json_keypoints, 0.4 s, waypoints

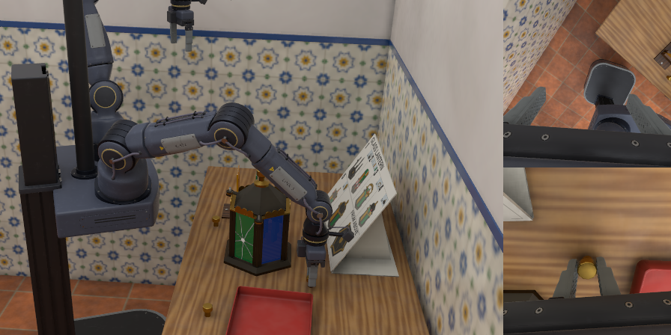R 515 -482 26, 0 0 -100, -29 -96 0, 25. L 341 348 472, 0 0 -100, 22 -98 0, 110. Camera -126 -1804 1040, 30 86 -43, 95 -31 4
{"right": {"points": [515.1, -482.3, 146.1, 521.4, -460.8, 26.1, 508.5, -503.6, 26.1]}, "left": {"points": [341.8, 348.6, 591.7, 355.5, 285.0, 471.7, 327.4, 411.9, 471.7]}}

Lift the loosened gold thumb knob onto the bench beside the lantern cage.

{"right": {"points": [514.5, -482.6, 146.2, 522.5, -455.5, 26.2, 506.2, -509.5, 26.2]}, "left": {"points": [341.8, 348.5, 591.8, 355.5, 284.8, 471.9, 327.4, 411.7, 471.7]}}
